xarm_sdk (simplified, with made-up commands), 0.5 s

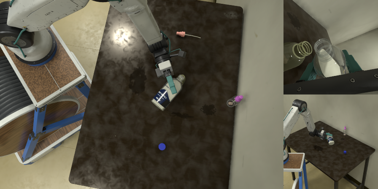R 610 -531 96, -27 -95 -13, -25 -6 97, 59. Camera 358 -667 1049, 14 20 -97, 83 -56 0
arm.set_servo_cartesian([610.2, -530.5, 95.8, 97.5, -12.8, -17.6])
arm.set_gripper_position(457)

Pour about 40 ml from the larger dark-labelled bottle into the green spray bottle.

arm.set_servo_cartesian([609.8, -530.5, 96.2, 97.4, -12.7, -17.6])
arm.set_gripper_position(423)
